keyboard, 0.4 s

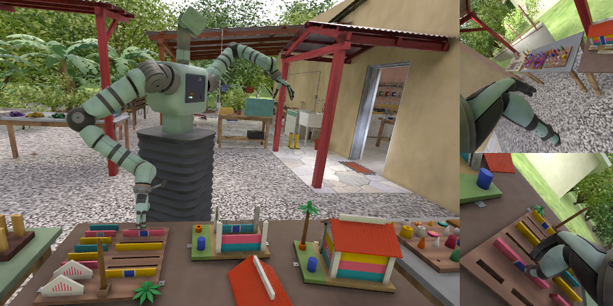R -290 518 777, 0 100 0, 12 0 -99, 18, tips 12 24 105, 18 54 105, 4 54 105. L 304 49 1384, 0 100 0, -93 0 38, 81, tips 13 10 103, 18 -89 104, 3 -90 105. Base. Camera 1280, 2 27 96, 100 -6 0

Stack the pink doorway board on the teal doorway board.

R> f19 x7 thumb 0 6 0 index 0 -2 0 middle 0 -4 0
